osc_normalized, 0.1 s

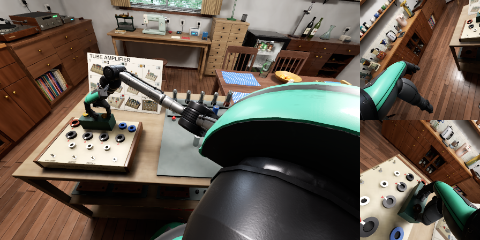R 625 -204 129, 1 0 -100, 73 69 1, 36, tips 9 18 124, 24 69 125, 6 69 126, -10 40 66, -21 39 60. L 310 414 395, 0 0 -100, -100 0 0, 96, tips 15 12 123, 21 -106 124, 4 -106 125, -13 -107 122, -28 -104 102. Base. Head -50 40. Camera 95 -65 552, 42 -58 -69, -76 -64 7

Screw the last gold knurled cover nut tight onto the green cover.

[-0.009, -0.047, -0.001, 0.000, 0.000, 0.000, 0.39, 0.007, 0.004, 0.002, 0.000, 0.000, 0.000, 0.000, 0.000, 0.000, 0.000, 0.000, 0.000, 0.000, 0.000, 0.000, 0.000, 0.000, 0.000, 0.000, 0.000, 0.000, -1.00, 0.000, 0.000, 0.000, 0.000, 0.000, 0.000, 0.000, 0.000, 0.000, 0.000, 0.000, 0.000, 0.000, 0.000, 0.000, 0.000, 0.000, 0.000, 0.000, 0.000]
